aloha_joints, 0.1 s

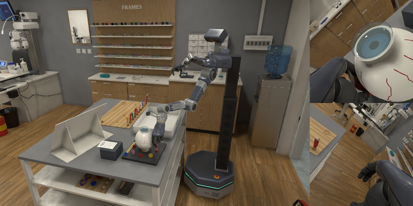R joints 78 76 -71 130 54 -85 50, 430 -272 1131, 15 -2 -99, 98 -10 15, 54, tips 15 12 125, 24 81 125, 6 81 126, -10 41 66, -21 39 60. L joints 58 49 4 49 -20 -65 29, 362 761 925, 0 1 -100, -5 -100 -1, 12, tips 15 -31 124, 24 -54 125, 6 -61 125, -10 -42 58, -22 -41 52. Torso joints 658. Base. Camera 25 1873 1688, 27 -89 -38, -96 -29 -2
[1.005, 0.859, 0.065, 0.862, -0.356, -1.139, 0.512, 0.13, 0.015, -0.031, 0.124, 0.024, -0.054, 0.125, 0.006, -0.061, 0.125, -0.010, -0.042, 0.058, -0.022, -0.041, 0.052, 1.354, 1.323, -1.236, 2.274, 0.945, -1.488, 0.869, 0.56, 0.015, 0.012, 0.125, 0.024, 0.081, 0.125, 0.006, 0.081, 0.126, -0.010, 0.041, 0.066, -0.021, 0.039, 0.060, 0.658, 0.000, 0.000, 0.000]

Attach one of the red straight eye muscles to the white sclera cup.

[1.004, 0.854, 0.064, 0.851, -0.359, -1.124, 0.519, 0.00, 0.015, -0.036, 0.123, 0.024, -0.053, 0.124, 0.006, -0.056, 0.123, -0.011, -0.043, 0.059, -0.021, -0.042, 0.051, 1.354, 1.323, -1.236, 2.274, 0.946, -1.488, 0.869, 0.56, 0.015, 0.012, 0.125, 0.024, 0.080, 0.125, 0.006, 0.082, 0.126, -0.010, 0.041, 0.066, -0.021, 0.039, 0.060, 0.658, 0.000, 0.000, 0.001]
